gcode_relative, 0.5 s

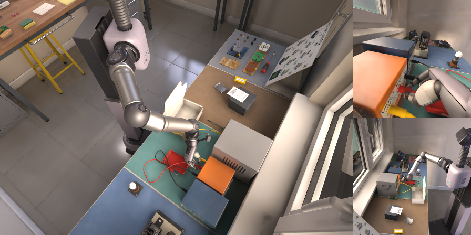R 468 -440 57, 58 -31 -75, -52 -85 -6, 2, tips 11 29 104, 13 49 106, 6 37 53, -9 37 47. Base. Camera 464 -732 1003, -14 49 -86, 98 21 -4

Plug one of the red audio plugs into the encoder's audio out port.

G91 G1 X-9.3 Y3.9 Z-1.1 A0.1 B-0.6 C8.9 S0.0
M100 (thumb) -1.4 -12.7 9.6
M100 (index) -3.5 11.7 9.9
M100 (middle) 0.0 1.0 -0.9
M100 (base) 0.3 -0.2 0.0
